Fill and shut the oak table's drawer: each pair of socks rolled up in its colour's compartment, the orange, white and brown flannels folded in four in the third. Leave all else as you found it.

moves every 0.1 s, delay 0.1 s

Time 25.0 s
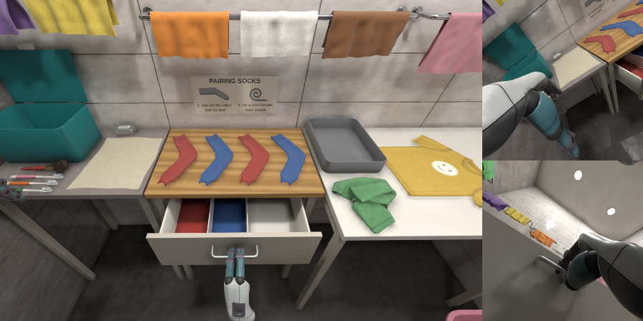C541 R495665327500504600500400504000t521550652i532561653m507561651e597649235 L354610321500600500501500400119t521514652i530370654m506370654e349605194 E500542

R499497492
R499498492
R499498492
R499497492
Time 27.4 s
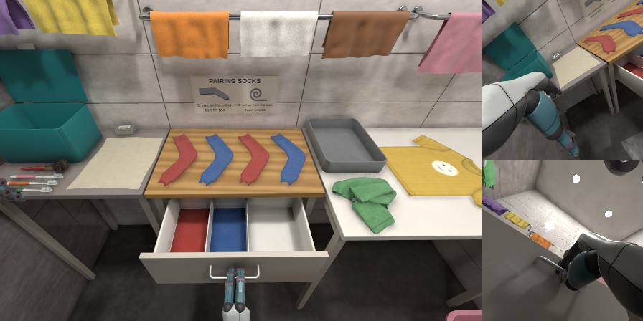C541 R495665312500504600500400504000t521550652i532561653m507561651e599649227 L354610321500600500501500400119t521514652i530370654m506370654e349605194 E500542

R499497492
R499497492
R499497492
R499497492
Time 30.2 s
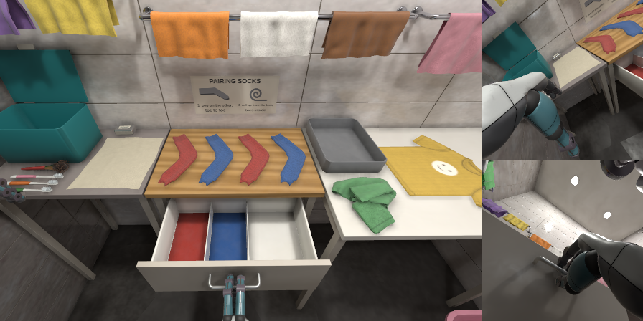C541 R495664307500504600500400504019t521536653i534575654m507575654e600649225 L354610321500600500501500400119t521514652i530370654m506370654e349605194 E500542

Rt500501500i497505500m499505500
R500500497t500502500i497502500m500502500 L501500501t500497501i500503501m500503500
R500499489499500500500i498501500 L503500503t500494501i500506501m500507500
R500495481496500500500 L506499505t500491501i500509501m500510500
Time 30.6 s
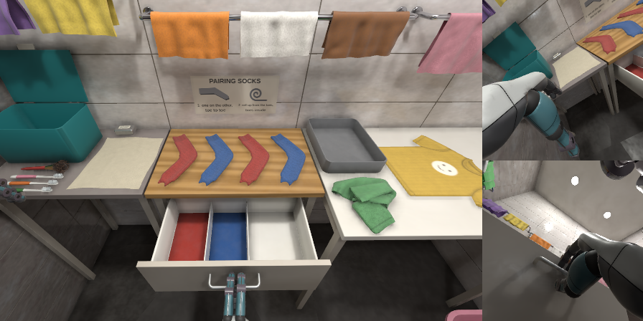C541 R495664306501504600500400504027t521534653i530582655m506582654e600649223 L354610322500600500501500400119t521512652i530372654m506371654e348604194 E500542

R500487478493500500500 L509499508500502500500t500490500i500510500m500511500
R499477483490500500500 L511499511500503500500t500490500i500510500m500511500
R499469491487499500500 L513499513500504500500t500489500i500510500m500510500
R499463498485499500500 L514499514500505500500t500489500i500510500m500510500
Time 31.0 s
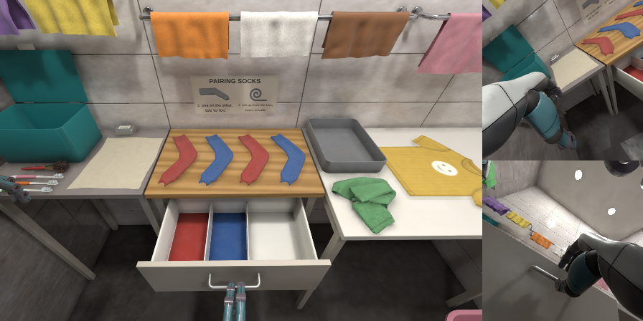C541 R495658299501516599500401516027t521534653i530582655m506582655e605647216 L358610325500600499498499400094t522499653i530385655m506385654e346602198 E500542

R498460500484500500500e510495491 L514499514501506500500t500494500i500509500m500505500
R497460502484500500500 L514498514501506500500t500495500i500504500m500505500
R497462504485498500500 L515500515500506500500m500501500
R494467508486496499500t500496500i500503500m500503500 L517499518500507501500t500485500i500507500m500505500
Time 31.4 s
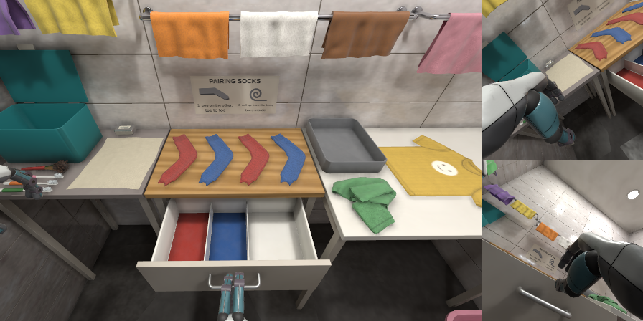C541 R494643299500539592499408539027t521534653i530582655m506582655e608646213 L364610331500600500489500401077t522491653i530395655m506393654e343598204 E500542

R490473513486494498500t500493500i500507500m500507500e496502509 L520500522501508501500t500499500i500501500m500502500
R487479518487492497500t500490500i500510500m500510500e494503518 L522500525501509501500t500492500i500505500m500504500
R484483520488490497500t500489500i500511500m500511500e494503524 L524501527501509501500t500506500i500497500m499500500
R483485522488489497500t500489500i500511500m500511500e493502529 L525501528502510501500t500504500m500499500
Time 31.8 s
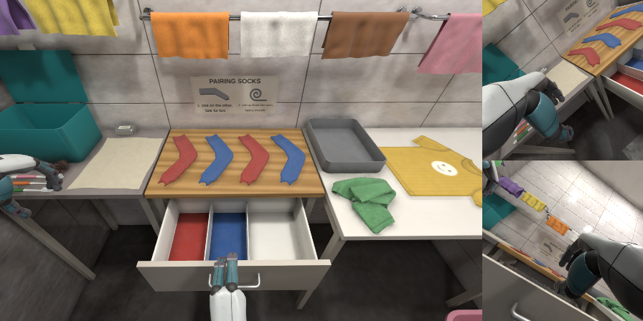C541 R489633304495557582492418556043t521526653i530590655m506590655e605647218 L373610341498600500477499403065t522483653i530399655m506397655e338590214 E500542

R482485522488489497500t500489500i500511500m500511500e491501535 L525500528502510501500m500499500e495487530
R482485523488489497500t500490500i500509500m500509500e490500541 L525500528502510501500e499492532
R482486523488489497500e489498546 L526501529501510501500e503499534
R482486524487489496500 L526501529501510501500
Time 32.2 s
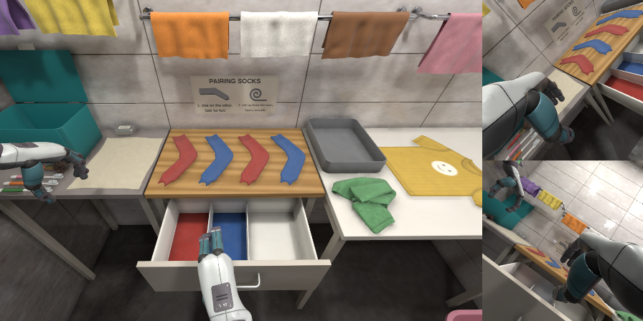C541 R481627312486570570478429567069t521513653i530603655m506603655e601648234 L383610353495600502464500407072t521488653i530396655m506396654e337586228 E500542

R482486524487489496500 L526501529502510501500
R481486523487488497500 L526501528502510501500
R482486523487489497500e487486556 L526501528502510501500
R482486524487489497500 L525500528502510501500
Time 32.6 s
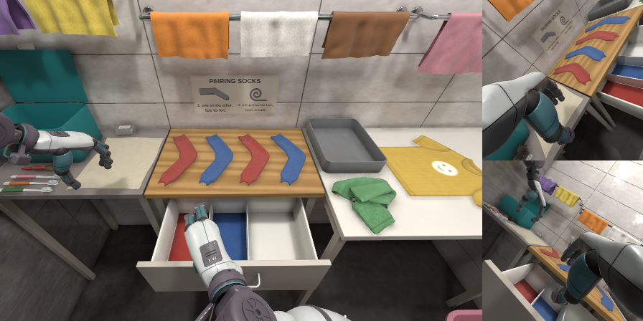C541 R473622321481582553463444574072t521511653i530604655m506604655e594644256 L394611365493600503450500413072t521488653i530396655m506396654e343591244 E500542

R481487525487489496500 L525500528501510501500
R481489526488489496500 L525502528501510502500
R480491528489489496500 L525503529502510502500
R479496529490489495500 L525506530502509501500
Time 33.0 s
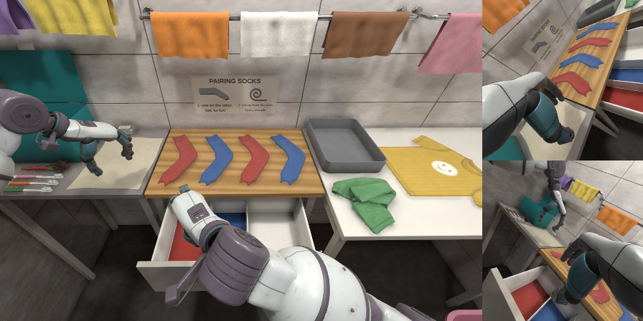C541 R464617331479592533446461575072t521511653i530604655m506604655e587637276 L406611378491599506436499423072t521488653i530396655m506396654e351596260 E500542

R478500531492489494500e485477541 L524507531502509501500
R478504534493490494500e485477537 L524509531502509501500
R478505535493490494500e484477534 L524509531503508502500
R477506535493489494500e482477532 L525510531503508502500
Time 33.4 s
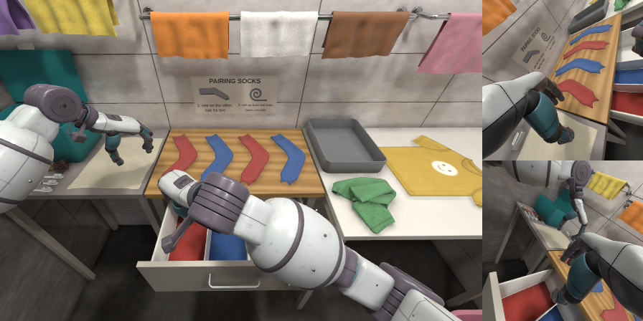C541 R455618343485597520432475569072t521511653i530604655m506604655e580627292 L416615392491599510427500432072t521488653i530396655m506396654e361600273 E500542

R476506534494489494500e480477531 L525510531503508501500
R476506534494489494500 L524510532503508501500
R477506535494490494500 L524510531503508502500
R477506535494490494500 L524509531502508502500
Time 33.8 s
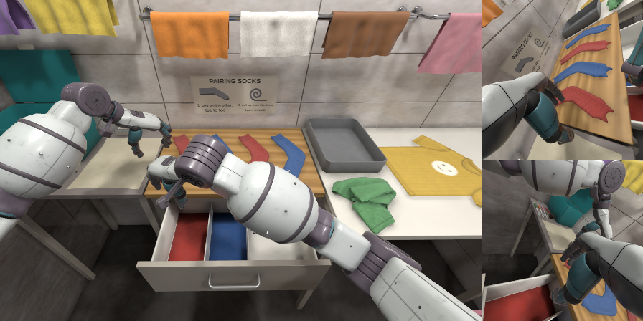C541 R446620355491599511421486559072t521511653i530604655m506604655e571617305 L425619403490599513420500440072t521488653i530396655m506396654e372601286 E500542

R476507534494489494500 L525509531502508501500
R479506531495490495500 L522509529503508501500
R483505525496493496500 L517507522502506501500
R489504517497496497500 L511504514502504501500
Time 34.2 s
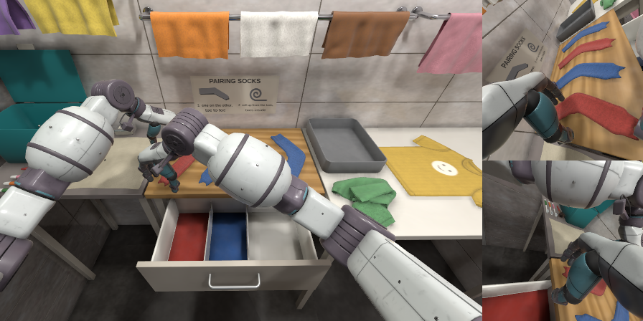C541 R437622367498600502412498547072t521511653i530604655m506604655e559608314 L435623416490598517414500450072t521488653i530396655m506396654e383600296 E500542

L505501506
L502500501501500500500
L500499499
hold
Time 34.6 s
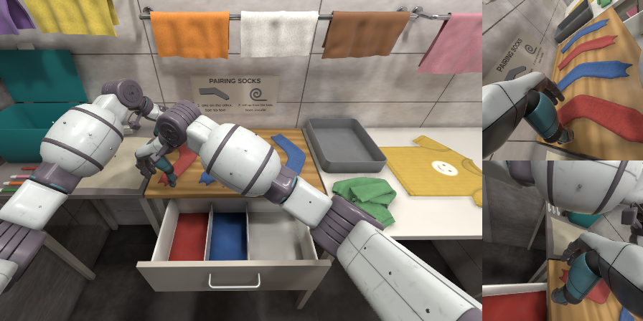C541 R435623370500600500411500545072t521511653i530604655m506604655e557606315 L437623419490598518413500451072t522488653i530396655m506396654e384600298 E500542

hold
hold
R499501501 L499501500
hold
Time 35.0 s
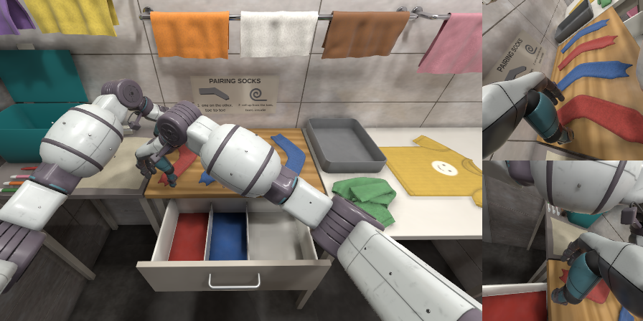C541 R435623370500600500411500545072t521511653i530604655m506604655e557606315 L437623419490598518413500451072t522488653i530396655m506396654e384600297 E500542

R500500501
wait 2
B501500500
B509500500
B523500500
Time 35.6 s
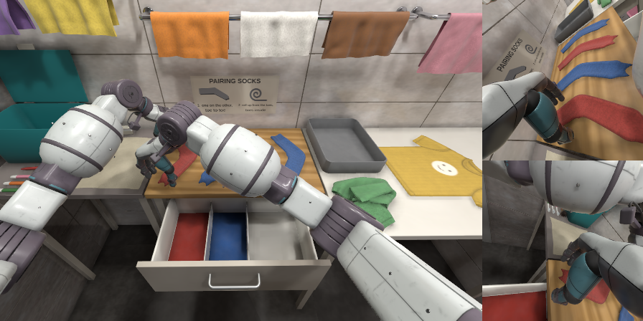C541 R435623371500600500411500545072t521511653i530604655m506604655e557606316 L437623419490598518413500451072t522488653i530396655m506396654e384600298 E500542

L500502503 B539500500
B548500500
B548500500
B538500500
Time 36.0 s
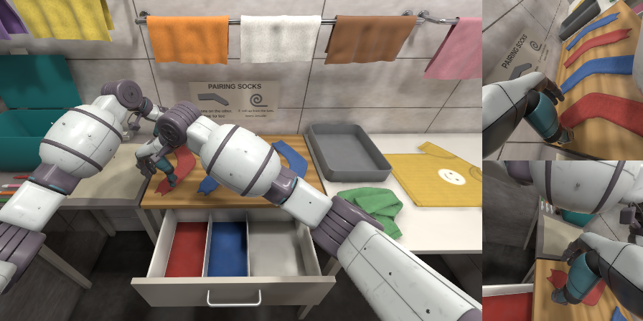C542 R435624370500600500411500545072t521511653i530604655m506604655e557606313 L437624418490598518413500451072t521488653i530396655m506396654e384600296 E500542

B521500500
hold
hold
hold
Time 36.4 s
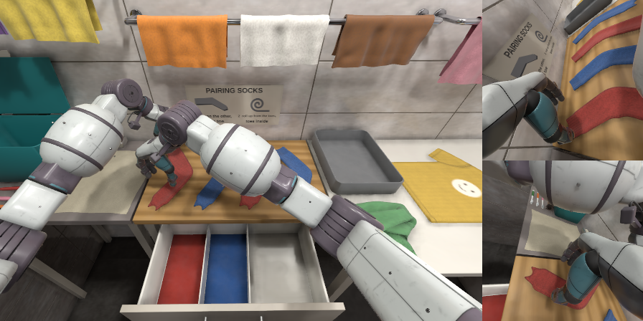C542 R435623370500600500411500545072t521511653i530604655m506604655e556606314 L437624419490598518413500451072t522488653i530396655m506396654e384600297 E500542

hold
hold
hold
hold
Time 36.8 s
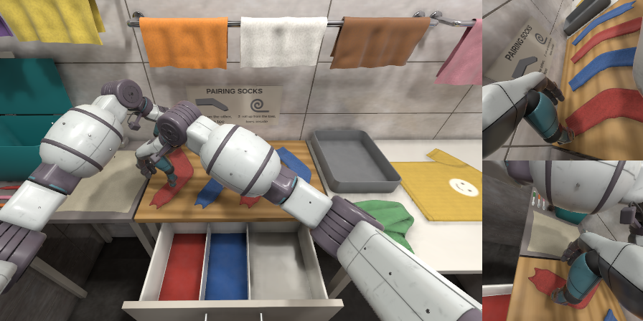C542 R435623370500600500411500545072t521511653i530604655m506604655e557606314 L437624418490598518413500451072t522488653i530396655m506396654e384600297 E500542

hold
hold
hold
E500502
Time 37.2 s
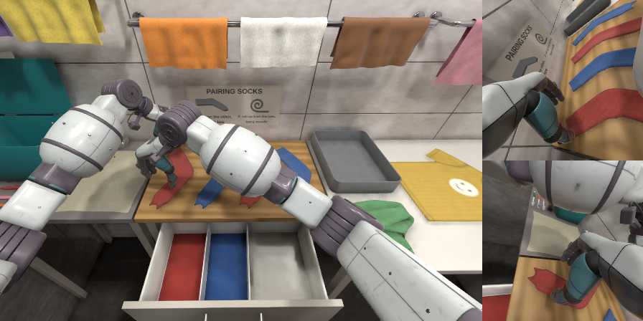C541 R435623371500600500411500545072t521511653i530604655m506604655e557606315 L437623419490598518413500451072t522488653i530396655m506396654e384600297 E500542

E500512
E500524
E500527
hold
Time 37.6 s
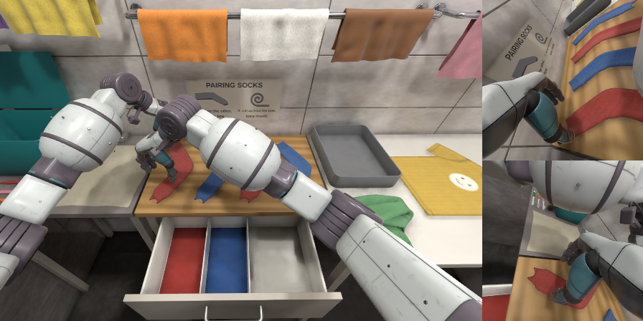C545 R435622371500600500411500545072t521511653i530604655m506604655e556605316 L436622419490598518413500451072t522488653i530396655m506396654e384599298 E500545

hold
hold
hold
hold
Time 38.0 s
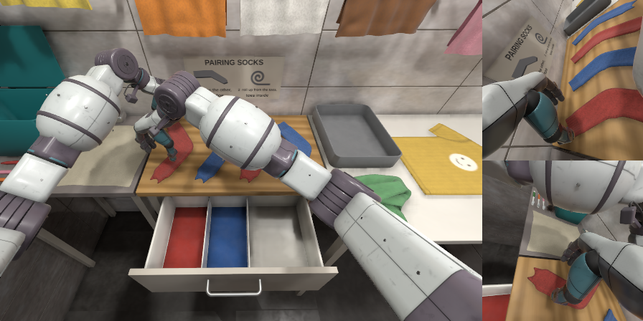C547 R435621372500600500411500545072t521511653i530604655m506604655e556604316 L436621420490598518413500451072t522488653i530396655m506396654e384598298 E500548

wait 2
R500503500 L500503500499500499500
R500506499 L500506499497500498500
R500510498 L499509499495500497500
R500512497 L498511499494500497500
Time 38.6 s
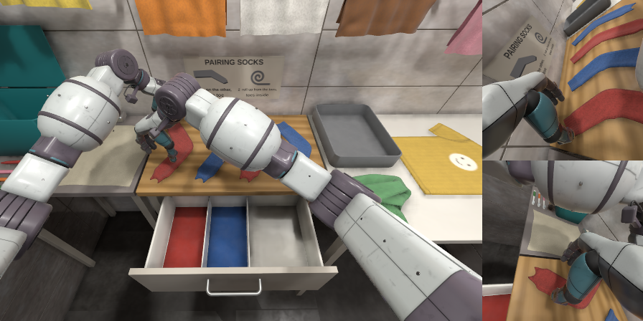C547 R435624371500600500411500545072t521511653i530604655m506604655e557605315 L436624419493599513413500451072t522488653i530396655m506396654e385598299 E500548

R501514497 L498513499494500497500
R501514497 L499514499494500497500
R501513498 L499513499494500497500
R500513498 L499513499495500497500
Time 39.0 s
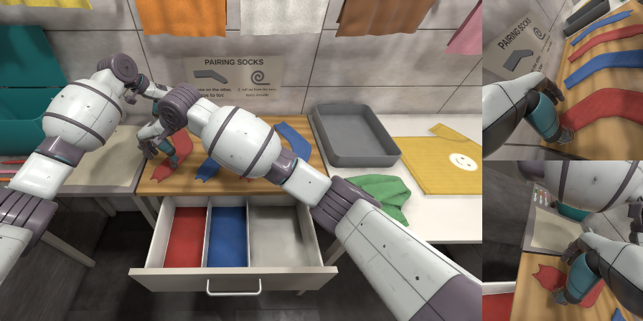C547 R435629370500600500411500545072t521511653i530604655m506604655e557608313 L436629418497600506413500451072t522488653i530396655m506396654e387599300 E500548

R500514499 L499514499
R500514500 L500515499
R500511500 L500512500500500500500
R500508500 L500508500
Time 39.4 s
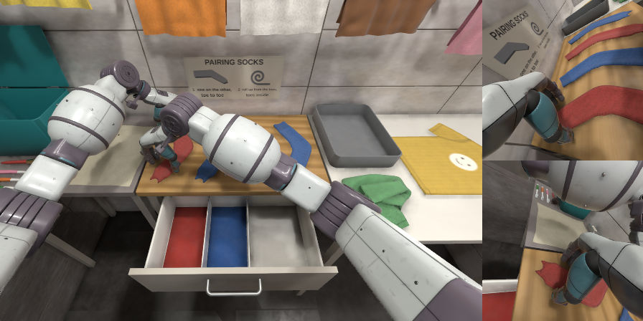C547 R435635370500600500411500545072t521511653i530604655m506604655e558611312 L436635418498600503413500451072t522488653i530396655m506396654e388600300 E500548

hold
R500502500 L500501500
hold
hold
hold
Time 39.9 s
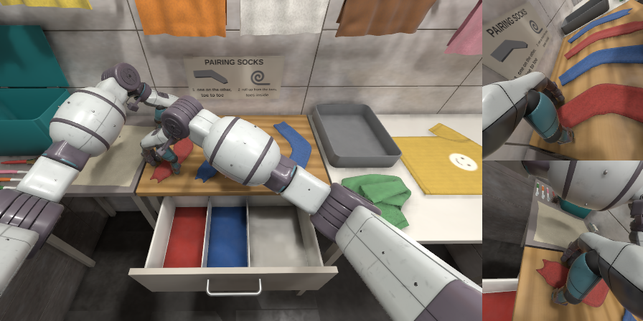C547 R435636370500600500411500545072t521511653i530604655m506604655e558611311 L436636418498600503413500451072t522488653i530396655m506396654e388601300 E500548

hold
R501499499
L500500499
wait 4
R500501500 L500501500
hold
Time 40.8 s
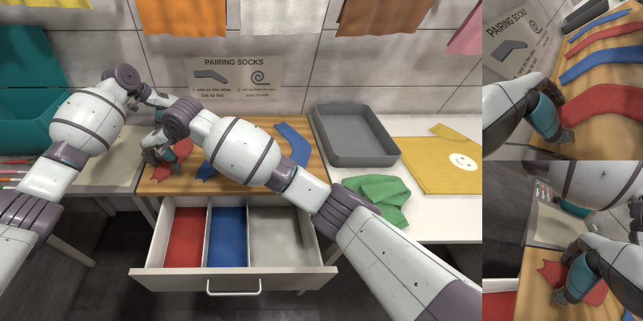C547 R435636370500600500411500545072t521511653i530604655m506604655e558611311 L436636418498600503413500451072t522488653i530396655m506396654e388601300 E500548

R500502500 L500502500
hold
R500502500 L500502500
hold
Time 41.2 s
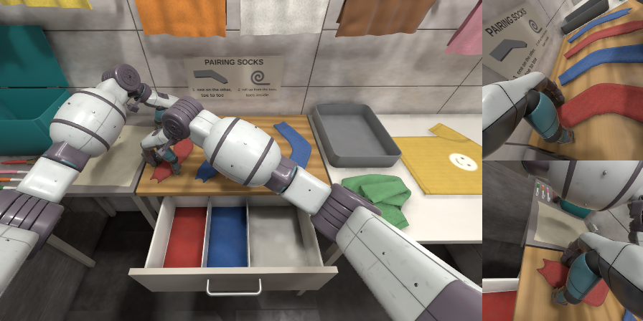C547 R435636370500600500411500545072t521511653i530604655m506604654e558611311 L436636418498600503413500451072t522488653i530396655m506396654e388601300 E500548

L500502500
hold
hold
Rt500506500i500497500m500497500 Lt500496500i500503500m500504500
Rt500509500i500493500m500493500 Lt500492500i500506500m500507500
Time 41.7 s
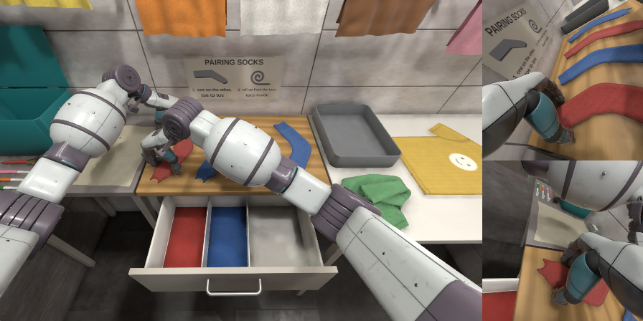C547 R435636370500600500411500545071t521512653i530604655m506604654e558612311 L436637418499600503413500451071t522488653i530396655m506396655e388601300 E500548

Rt500512500i500490500m500490500 L500502501t500489500i500510500m500510500
Rt500512500i500489500m500489500 Lt500489500i500511500m500511500
Rt500510500i500488500m500489500 L500502500t500490500i500512500m500511500
Rt500509500i500493500m500495500 L500502500t500490500i500511500m500505500
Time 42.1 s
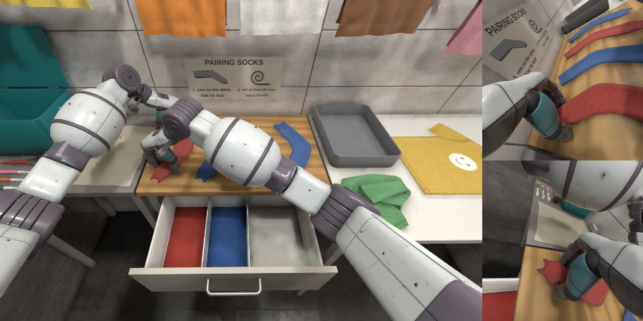C547 R435636370500600500411500545047t521524653i530591655m506591654e558611311 L436637418498600503413500451048t521476653i530407655m506409655e388601300 E500548

Rt500503500i500495500m500495500 Lt500497500i500506500m500505500
Rt500503500i500496500m500496500 Lt500497500i500505500
Rt500504500 Lt500499499i500503499m500501499
R500501500t501503500m500499500 Lt500494499i500507499m500501500
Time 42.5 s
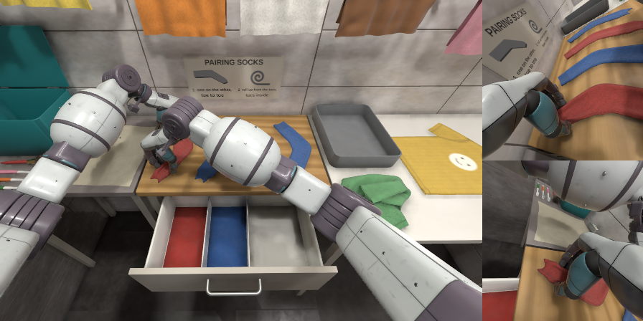C547 R435636370500600500411500545037t521527654i530586655m506585654e558611311 L436637418499600503413500451037t522471653i529414655m506414654e388601300 E500548

Rt501508499i500495499m500498500 Lt501490498i500509498m500503499
Rt501513497i500492498m500496499 L499501500t501489498i500509498m500504499
Lt501491498m500504499
R499501500t500506499 Lt500497500
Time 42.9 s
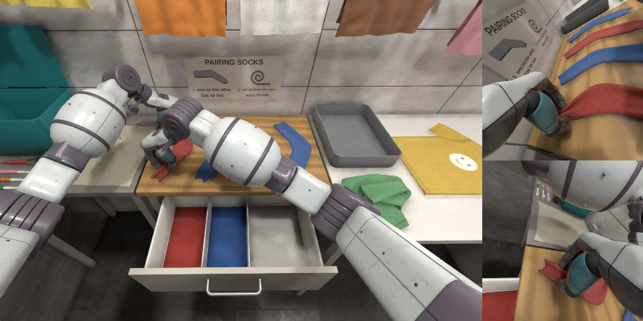C547 R435636370500600500411500545021t522539651i530579653m506582654e558611311 L436637418498600503413500451020t523461651i529423653m506417653e388601299 E500548

R500501500t500499501i500500501 L500501500t499501501i500500501
R500501500t500496501 Lt499504501i500499501m500500501
Rt500496501 Lm500500501
Rm500499501 L500502501t499503501m500501501
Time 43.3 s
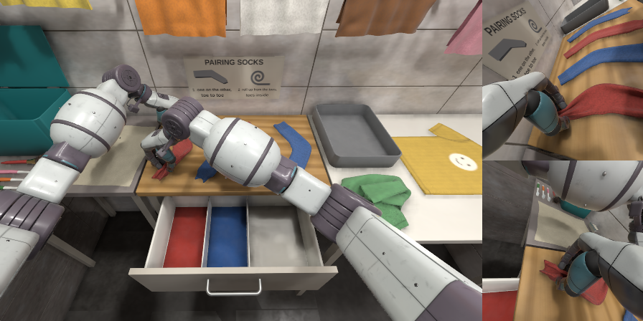C547 R435636370500600500411500545022t522537652i530578654m506581654e558612311 L436637418498600503413500451022t522463652i529423653m506418654e388601300 E500548

Rt500498501 Lt500502501i500499501
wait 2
Rt500502500i500499500m500498500 Lt500498500i500501500m500502500
Rt500505499i500496499m500497499 L500502500t500494499i500504499m500503499
Rt500507499i500495499m500497499 Lt500493499i500505499m500503499
Rm500497499 Lt500493498i500505499m500503499
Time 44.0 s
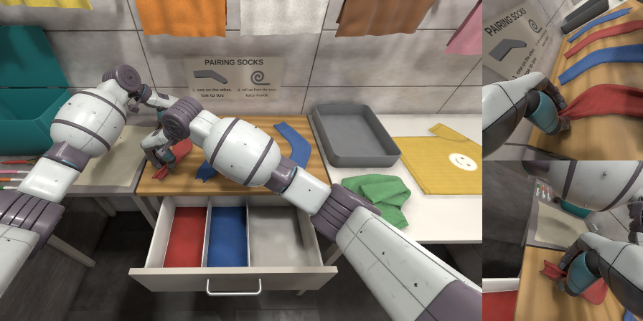C547 R435636370500600500411500545016t522540652i530575653m506578654e558611311 L436637418498600503413500451015t522460652i529426653m506422654e388601300 E500548

Rt500505499i500497500 Lt500495499
Rm500498500 Li500502500m500502500
Rt500503499i500498500m500498500
Rt500503500i500498500m500498500 Lt500498500i500502500m500502500
Rm500498500 Lt500498500
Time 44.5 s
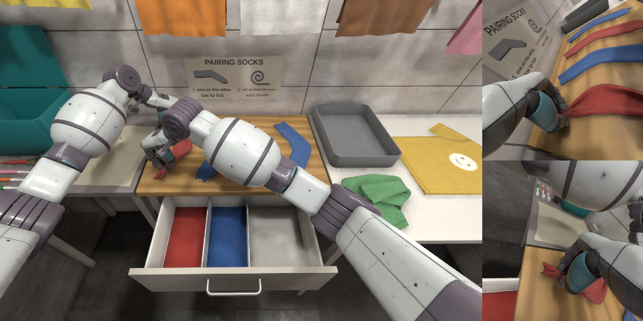C547 R435636370500600500411500545009t522545651i530572653m506576654e558612311 L436637418498600503413500451008t522455651i529429653m506424653e388601300 E500548

Rt500502500i500498500m500498500 Lt500497500i500503500m500502500
Rt500503499i500497499m500497499 Lm500502500
R500500500i500497499 L499499500t500497499i500503499m500502500
R500497500m500498500 L499497500t500497499i500504499m500502500
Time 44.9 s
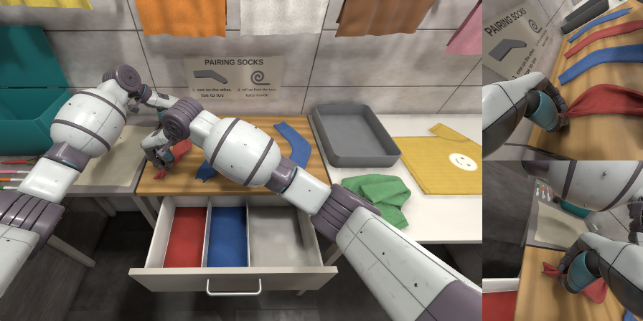C547 R435636370500600500411500545003t522548651i530569653m506572653e558612311 L436637418498600503413500451004t523453651i529431653m506427653e388601300 E500548

R500492500 L500493500501500501500t500497499m500502500
R500488500t500501500 L500488500502500501500
R500486500i500498500 L500485499502500501500t500497499
R500486500t500502500m500499500 L500485499502500501500t500496499i500503499m500501500
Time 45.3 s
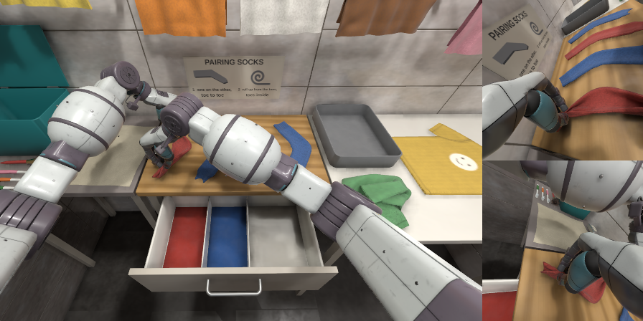C547 R435632370500600500411500545002t522548651i530569653m506572654e558610312 L436632418497600505413500451003t522453651i529431654m506428653e387600299 E500548

R500486501 L500486500502500501500
R500486501t500503500i500497500m500498500 L500486500502500501500
R500485500i500497499 L500486500502500501500i500504499m500501500
R499486499t500503499 L501486499502500501500
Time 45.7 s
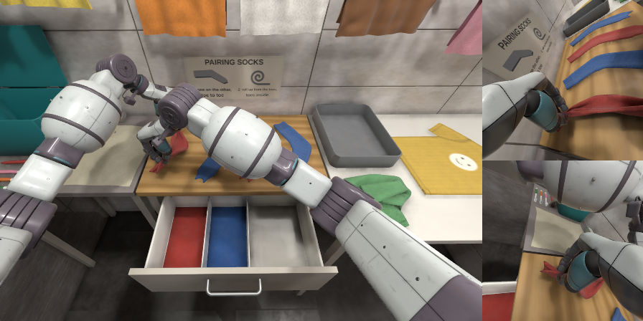C547 R435625370500600500411500545001t522548652i530569654m506570654e557608314 L436626418495600509413500451002t522453651i530431654m506429654e386599299 E500548

R499486500t500504499i500496499m500498500 L501486499502500501500
R500486500 L500486500502500501500t500496499
R500487500 L500487500502500501500
R500490500t500505499i499496499m500499499 L500490500501500501500
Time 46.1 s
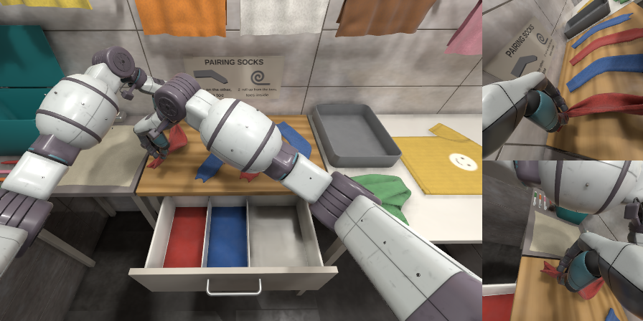C547 R435620370500600500411500545000t522548652i530568654m506569654e557605316 L436621418494599511413500451002t522453652i530432654m506429654e384597299 E500548

R500494500 L499495500i500504499m500501500
Ri500495499m500499500 L499498500
Rm500499500 Lt500495499
Rt501506498m500498500 Lm500501499
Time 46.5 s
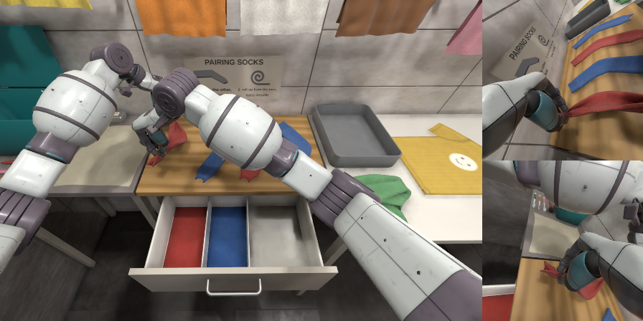C547 R435619370500600500411500545000t521548652i530568654m506568654e557605316 L436619418494599512413500451002t522453652i530432654m506430654e384597300 E500548

Li500505498
Ri499495498 Lm500502499
Lm500501500
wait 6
R506500500 L507500500
R514500500 L515500500
R524500501 L524500500
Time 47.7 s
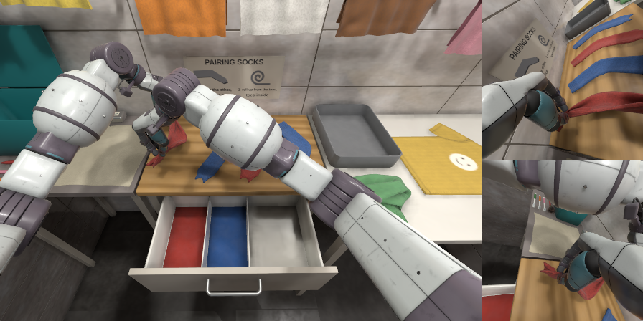C547 R437619370500600500411500545000t521548652i530568654m506567654e559605316 L438619418494599511413500451001t522453652i530432654m506431653e386597300 E500548

R530500501 L529499500
R532500500 L533499500
R532500500 L532500501
R532500500 L532500501
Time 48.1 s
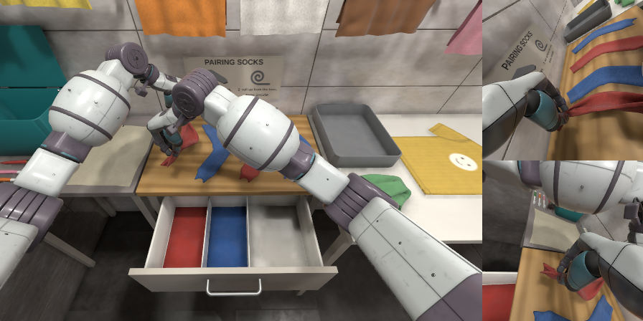C547 R449619370500600500411500545000t521548652i530568654m506567653e569607313 L449619418493599511413500451001t522453652i530432654m506431653e391598303 E500548

R532500500 L532500500
R533500500e528498494 L532499500
R533500501 L533500500
R532499501 L532500501
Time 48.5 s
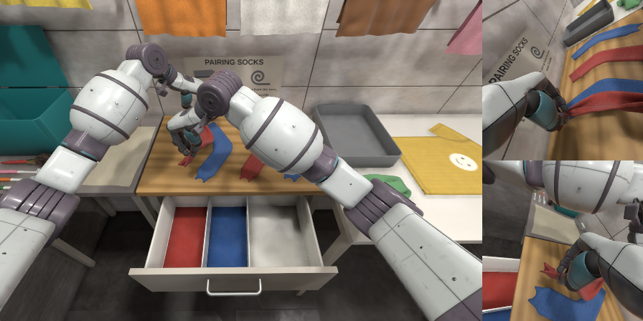C547 R463619370500600500411500545000t521548652i530568654m506567654e582607310 L463619418493599511413500451001t522453652i530432654m506431653e398599306 E500548

R532500500 L533501500
R532500500 L531499501501500500500
R532500500 L532500500
R532500500 L532500500
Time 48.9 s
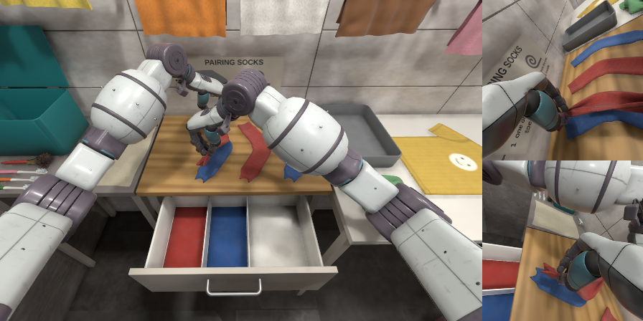C547 R476619370500600500411500545000t521548652i530568654m506567653e592607306 L476619418493599512413500451001t522453652i530432654m506431653e405600310 E500548

R532500500 L533500500
R532500501 L532499500
R532500500 L532500500
R532500500 L532500500
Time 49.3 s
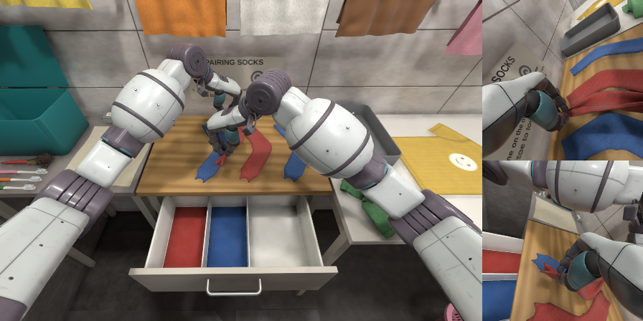C547 R490618371500600500411500545000t521548652i530568654m506567653e603606301 L490619418493599512413500451001t522453652i530432654m506431653e413600313 E500548

R532500500 L532500500
R532499500 L532499500
R531500500 L531500501
R525500501 L526500501
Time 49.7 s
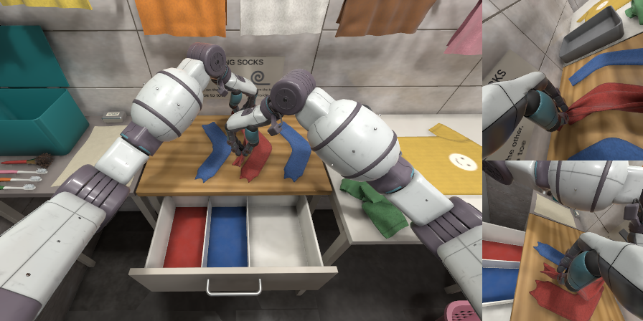C547 R503618370500600500411499545000t521548652i530568654m506567654e613605296 L504619418493599512413500451001t522453652i530432654m506431653e422600316 E500548

R518501501 L518500500
R509500500 L508500500
L502500500
R500500500
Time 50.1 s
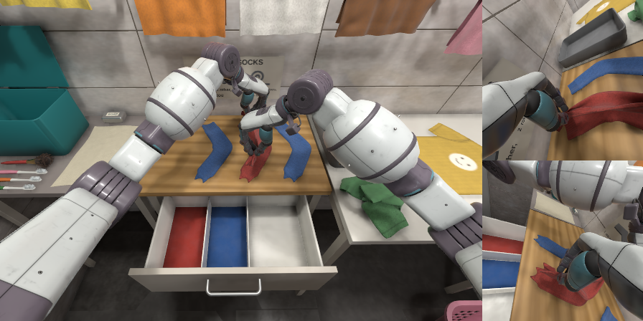C547 R510618370499600500411499545000t521548652i530568654m506567654e616604294 L510619419493599512413500451001t522453652i530432654m506431653e425599317 E500548

hold
hold
hold
hold
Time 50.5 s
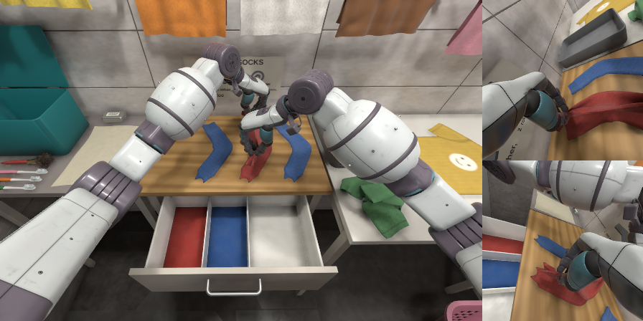C547 R510618371500600500411500545000t521548652i530568654m506567654e616604294 L510619419493599512413500451001t522453652i530432654m506431653e425600317 E500548

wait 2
R500502500 L501502500
R501505500 L501505500
R502509500 L502509500
R503512500 L502512500e499502499
